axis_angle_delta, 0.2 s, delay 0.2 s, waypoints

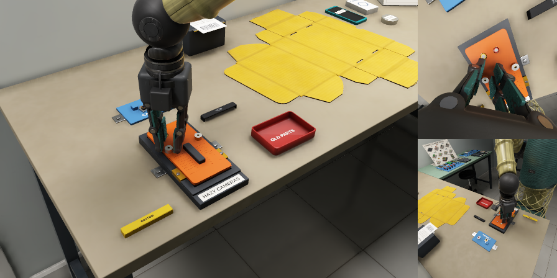R 753 105 49, 0 -1 -100, -59 -81 1, 21. Base. Camera 205 328 536, 67 -37 -64, -48 -88 1

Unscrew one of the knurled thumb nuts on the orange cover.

position: 0.0 0.1 -0.1; rotation: -0.25 0.09 0.96 0.5; gripper: 0.6
base: 0.0 0.0 0.0
